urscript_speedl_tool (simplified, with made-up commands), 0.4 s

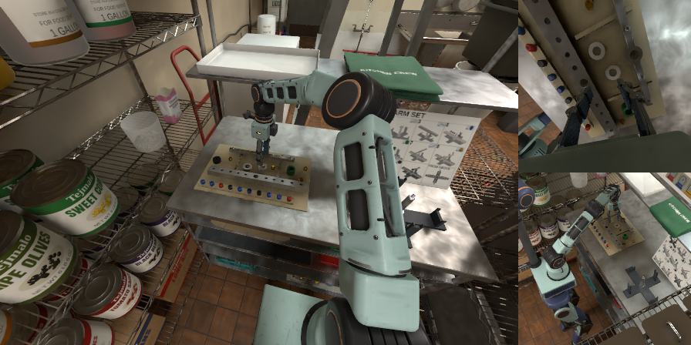R 16 568 598, 0 100 -1, 39 1 92, 58. Base. Camera 678, 0 75 66, 100 0 0

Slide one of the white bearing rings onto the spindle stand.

speedl(in_tool([0.022, 0.053, 0.077, 0.01, -0.01, -0.36]), a=5)
rq_move(148)
set_base([0.000, 0.000, 0.000])
